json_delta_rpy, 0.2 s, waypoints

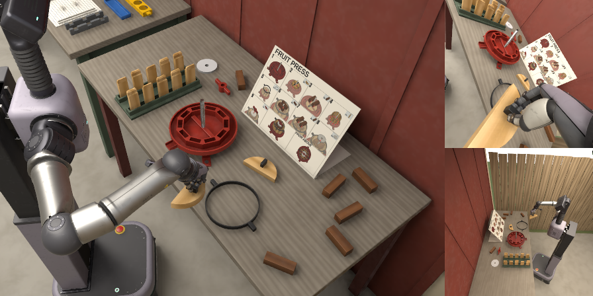R 432 -213 242, -9 -11 -99, 63 77 -14, 7, tips 11 28 104, 18 47 106, 5 48 105, -9 36 47. Base. Camera 436 -921 1245, 7 64 -77, 99 -11 0

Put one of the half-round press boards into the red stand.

{"arm": {"position": {"x": 31.9, "y": 64.7, "z": 18.3}, "rotation": {"roll": 0.0, "pitch": -0.3, "yaw": -19.5}, "grip": 0.00, "thumb": {"thumb_x": 2.3, "thumb_y": 18.8, "thumb_z": -6.8}, "index": {"index_x": -0.7, "index_y": -12.9, "index_z": -5.2}, "middle": {"middle_x": -0.2, "middle_y": -6.6, "middle_z": -3.1}, "ring": {"ring_x": 0.0, "ring_y": 0.1, "ring_z": 0.0}}, "base": {"forward": -0.4, "left": -0.1, "turn_left": 0.0}}
